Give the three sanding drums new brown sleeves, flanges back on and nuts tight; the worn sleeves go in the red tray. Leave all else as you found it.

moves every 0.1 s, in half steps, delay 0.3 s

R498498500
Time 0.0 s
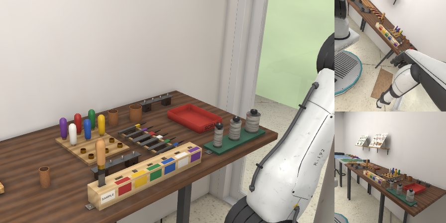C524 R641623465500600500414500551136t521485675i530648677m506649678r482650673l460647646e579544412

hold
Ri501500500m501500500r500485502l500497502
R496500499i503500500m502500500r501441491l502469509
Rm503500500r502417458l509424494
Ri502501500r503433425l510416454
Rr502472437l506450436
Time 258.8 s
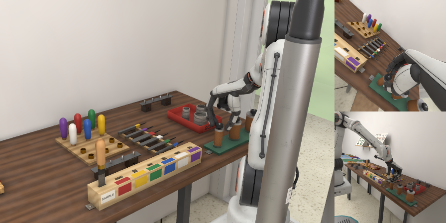C524 R552650568495600504423494564036t521538676i533595678m509595678r486557594l470555584e562539460

Rt500504500i500496500m500496500
Rt500504500i500496500m500496500
Rt500504500i500501500m500495500
Rt500504500m500501500
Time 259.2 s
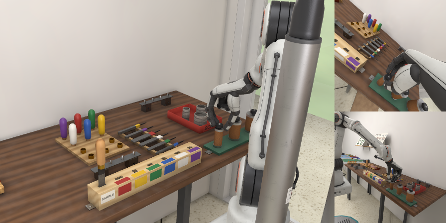C524 R552650568495600504423494564027t521542676i534590678m509590678r486557594l470555584e562539460

Rt500499500i500499500m500499500
Rt501515495i499490497m499491496r500500497l500501499
Rt503531488i497482494m499483492r500500496l501500496
Rt505542482i496477492m499478490r500500496l501501496
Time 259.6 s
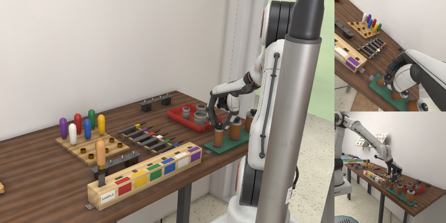C524 R552650568495600504423494564022t522546677i534590678m509588678r486557594l470555584e562539460

R500498498500506500500t505536485i497481494m499482492r500500496l501501496
R500498500500518500500t506540482i497479492m499480490r500500496l501501496
R500498498500532500500i496479492r500501496
R500498498500544500500r500501496l500501497
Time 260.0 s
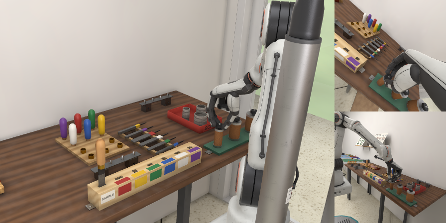C524 R552650568495600504423494564016t521549675i534587677m509586677r486557590l470556581e562539460

R500498498500546498500r500501496l500501497
R500498500502540498500
R500498500502526500500t510536485i497482493m499480491r499501496l500501497
R502496502t512540483i496481493m499478490
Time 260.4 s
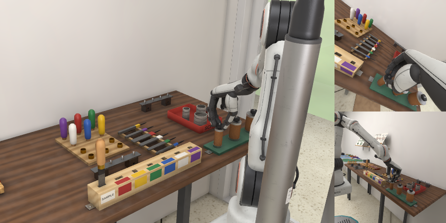C524 R552650568495600504439494579016t518549675i534586677m509587677r486558585l470557577e560538454

Rt513540482i496481493m499477489r499502498l500501498
Rr500502499
Rm499478490r500502499
hold
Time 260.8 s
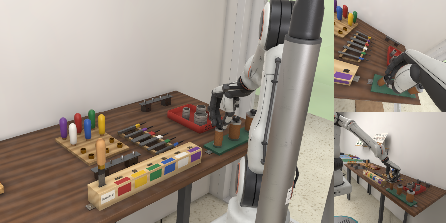C524 R551650568496600505456494590016t517549675i534585677m509588678r486558581l469559573e559537449

hold
Rt511540482i496479491m499482491
hold
Rt506521493i497489496m500492496
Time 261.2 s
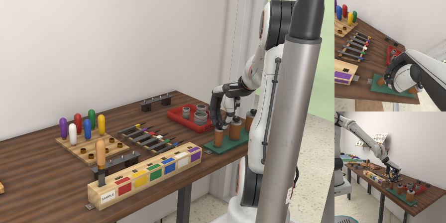C524 R552650568497600505456494589015t519549675i534586678m508584677r486560580l469559572e559537449

Rt499500500i499500500m501501500
Rt500499500i499501500m501502501
Rt500499499i500501500m501502500
R496498499500492500500t500499499i500502500m500503500
R494498501500476500500t500499500i500502500m500503500
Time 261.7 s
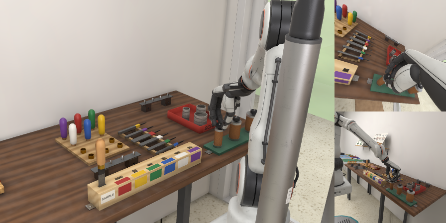C524 R552650568497600505456494590016t519548676i535587678m507584676r486560580l469559572e559537449

R491498506500466500500t501492500i499508500m500510500r500500504l501498505
R491498508500464500500t503488501i499509500m501513501r500498505l500498505
R493498507500464500500t504489501i499506500m501509501r500496506l501498508
R493500505500464500500t502495501m501503501r500498507
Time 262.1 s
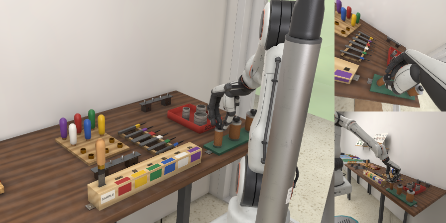C524 R551650568497600505449494586023t518544675i535590678m508587677r486560580l469559572e559537451

R484500503500472500500t500501500r500499506l500500504
R469500497r500501505l500500502
R458498501r500500503l500500502
R452498518500500502500t502508499r500500503
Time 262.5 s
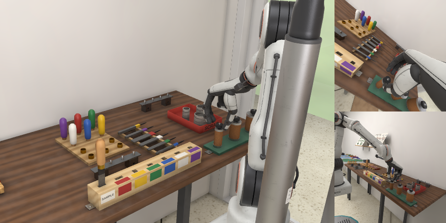C524 R549649570496600504427494568045t522532677i534598678m509599678r486557588l470556580e561539459

R463498536t500511499l501499502
R481498548t497515498
R507498545t493512498
R535500531t496503499
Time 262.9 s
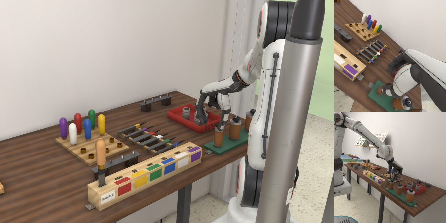C524 R542649571496600504423494564053t524524678i534598678m509599678r486557593l469556583e560539462

R550498506t499497501
R542498475t501495501
R527498455t501496501
R510498450t503496501
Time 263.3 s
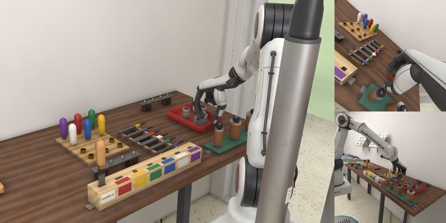C524 R543649580496600504423495564037t521540676i534598678m509599678r486557594l470555584e561542469

R491502455t506491502
R468502467t511491502
R454500489t511498501
R452498514t507504500
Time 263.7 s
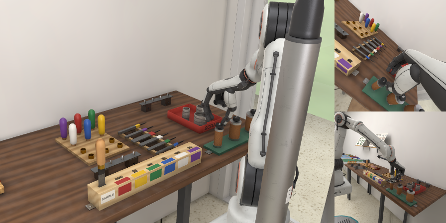C524 R550649574495600505423493563037t513540675i534598678m509599678r486557594l470555584e562540463

R461498512t503507499
R474500488t499507499
R498498466t497505499
R534498460t496502499
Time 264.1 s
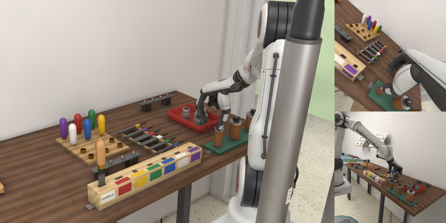C524 R542649571495600504423494564049t527528678i534598678m509599678r486557594l470555584e560539461

R541498479t496500500
R520500513
R492500536
R471502535
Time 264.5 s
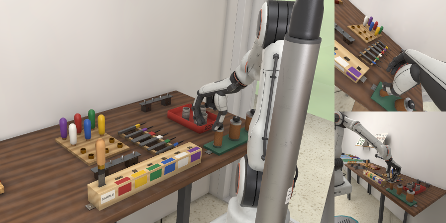C524 R542649566496600505423494564042t524535676i534598678m509599678r486557594l470555584e560538457

R466498516
R474496490t495506499
R501498467t495505499
R536498460t499501500
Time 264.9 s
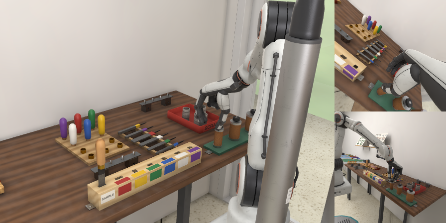C524 R542650571495600503423494564047t525530678i534598678m509599678r486557594l470555584e560539461

R557500476t501499500
R564502506
R548504521
R525502514
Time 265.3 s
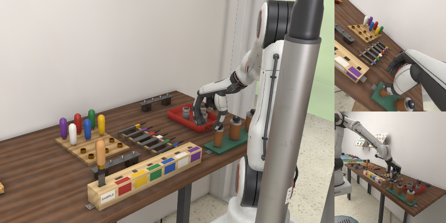C524 R542649566496600505423494564041t520536677i534598678m509599678r486557594l470555584e560538457

hold
hold
hold
Rt500505500i500496500m500494500
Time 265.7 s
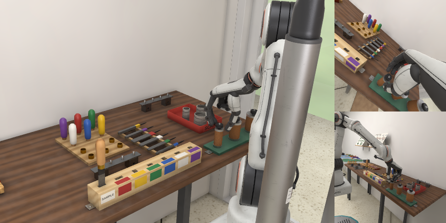C524 R552650568495600504423493564042t521535677i534598678m509599678r486557594l470555584e562539460

hold
Rt500505500i500496500m500494500
Rt500504500i500496500m500494500
Rt500504500i500496500m500494500
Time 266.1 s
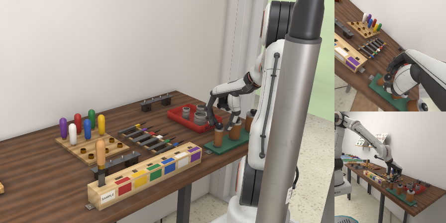C524 R552650568495600504423494564040t521536677i534597678m509597678r486557594l470555584e562539460

Rt500504500i500496500m500494500
Rt500504500i500496500m500499499
Rt500504500i500496500
Rt500504500i500495500
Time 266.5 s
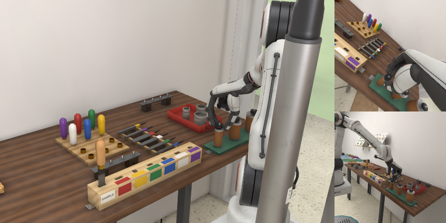C524 R552650568495600504423494564027t521542677i534591678m509589679r486557594l470555584e562539460

Rt500506498i499497499m499496498r500500499
Rt502523492i498489496m499487495r500500496l500500497
Rt504537485i497481493m499480492l501500496
R500498498500506500500t505542482i497478492m499479491r500500496l501501496
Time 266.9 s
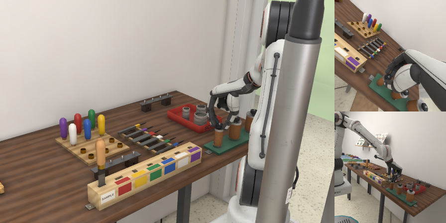C524 R552650568495600504423494564021t522546677i534588679m509589678r486557594l470555584e562539460

R500498498500518500500r500500496l501501496
R500498498500532500500r500500496
R500498498500544500500t506541481m499478490r500501496l500501497
R500498498500546500500t507542481r500501496l500501497
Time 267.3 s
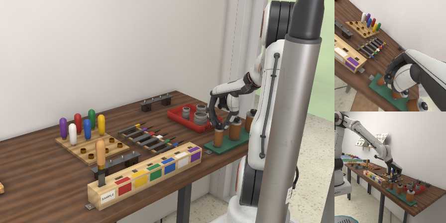C524 R552650568495600504426494566017t521548676i534586678m509586677r486557589l470556580e562539460

R500498500502538500500
R502496500502524500500t509541482r499501496l500501497
hold
R500496502500502498500t511540482r499501497l500501498
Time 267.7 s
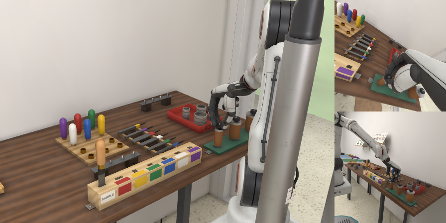C524 R551650568496600505449494586015t518549675i535584677m509587678r486558584l470558576e560538452

hold
Rt512540482r500502499l500501499
hold
hold
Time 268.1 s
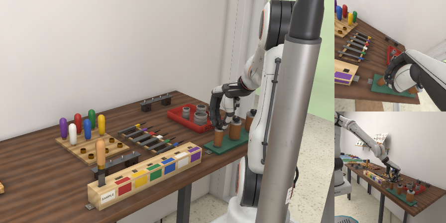C524 R552650568497600505456494590014t517550675i535584677m509586678r486558580l469559573e559537449

Rt506521493i497490496m499489495
Rt499500500i500499500m500499500r500499500
Rt499499500i500501500m500501500
R502494500t500499500i500502500m500501500
R502488500t500499499i500502499m500502499
R502478500i500502500m500502500
R500466498t502491500i499508500m500508500r500499505l500500503
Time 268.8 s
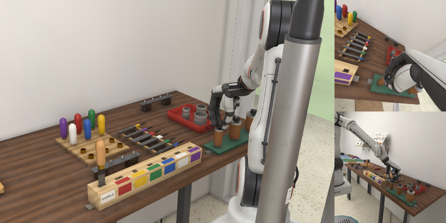C524 R552650568497600505456494590018t518547676i536586678m509587678r486559580l469560572e559537449

R500454498t502486501i499514501m500513500l501497507
R499438496500504500500t502483501i499517500m500516500r499502507l502495506
R503428495498510500500t502483501i499517500m500516500r500499507l501498506
R507434491498522500500t501483500i499516500m500516500r500499507l500501504
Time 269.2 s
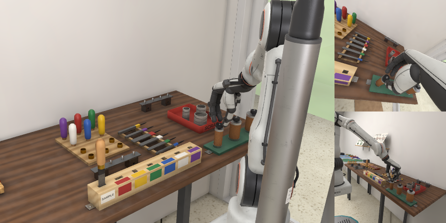C524 R552645568497600505456494590025t518544675i536590677m509591678r486559581l469560573e558537446

R508450489498530500500t501488500i499510500m500510500r500498505l500501504
R510466486498534500500
R510478486498536498500r500500501
R510488488498536498500l501499501
